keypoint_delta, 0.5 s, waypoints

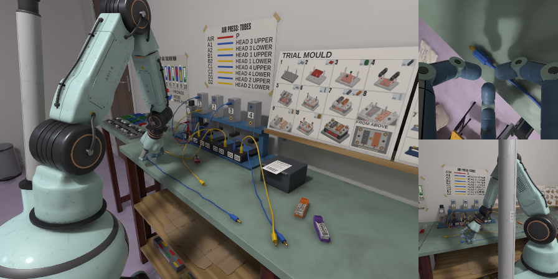R -281 411 952, -38 82 44, 51 58 -64, 19, tips 0 -18 133, 15 9 133, -15 9 133. Base. Camera 438, -1 34 94, 100 2 0

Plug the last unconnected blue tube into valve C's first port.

R487521517499500500499500500t500501500i501500500m500500500
